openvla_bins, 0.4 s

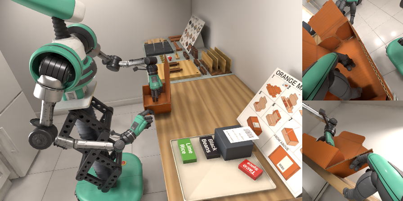R -5 102 1044, 69 -4 72, 19 -95 -24, 53, tips 15 13 124, 23 79 126, 6 82 125, -10 40 66, -21 39 60. L 20 -26 1236, 9 75 66, -17 -64 75, 53, tips 15 -13 124, 24 -83 125, 7 -80 125, -10 -40 66, -22 -39 59. Base. Camera 1549, -12 -83 -54

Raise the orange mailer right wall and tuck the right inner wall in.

130 118 118 110 101 131 137 128 126 128 128 128 128 128 127 128 128 129 129 128 128 129 128 128 128 128 128 128 150 128 128 128 127 130 129 127 128 128 128 128 128 128 128 128 128 128 128
